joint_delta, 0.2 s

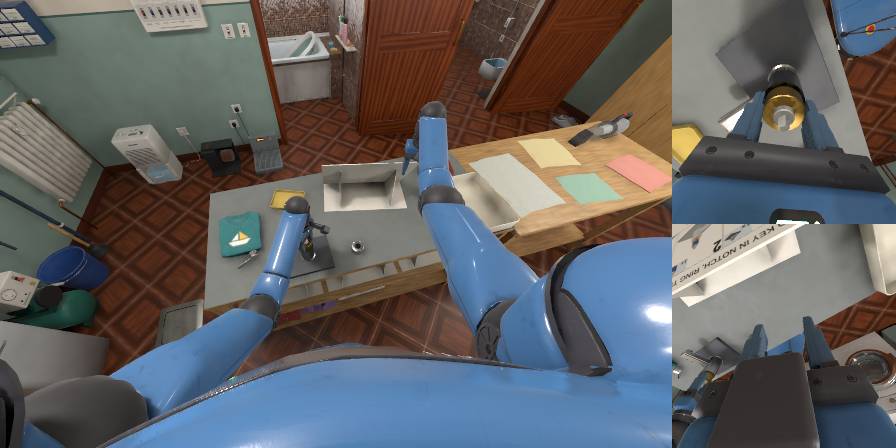R joints 17 57 47 0 -104 1, 692 -405 299, 0 0 -100, -31 -95 0, 49. L joints -21 24 76 0 -100 76, 545 35 127, 0 0 -100, -82 57 0, 48. Torso joints 805. Base. Camera 100 -12 899, 55 -9 -83, -16 -99 0

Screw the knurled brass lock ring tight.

R500501497500501500500 L502502496501502229490 B500500500
